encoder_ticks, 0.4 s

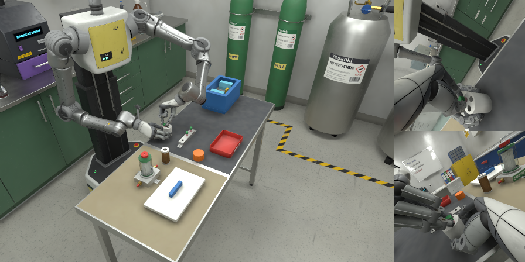R joints -12 7 -19 104 -155 23 -129, 499 5 29, 38 82 -42, 91 -42 0, 41, tips 14 20 134, 26 77 136, 7 77 135, -11 47 60. L joints 63 38 -87 81 -53 64 37, 486 6 79, 9 -49 -87, 98 20 -2, 3, tips 16 -36 134, 17 -61 136, 7 -49 68, -11 -47 61. Torso joints 753. Base. Camera 1391 -816 937, -51 62 -60, 77 64 0
1912,2126,1832,3235,282,2304,582,41,14,20,134,26,77,136,7,77,135,-11,47,60,2762,2486,1063,2973,1443,2772,2464,3,16,-36,134,17,-61,136,7,-49,68,-11,-47,61,753,0,0,2048

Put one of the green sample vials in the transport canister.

1912,2126,1832,3235,282,2304,582,26,15,58,122,23,57,130,6,60,129,-11,47,60,2763,2485,1062,2972,1444,2773,2465,4,16,-35,134,17,-61,135,7,-49,67,-11,-46,61,753,0,0,2048
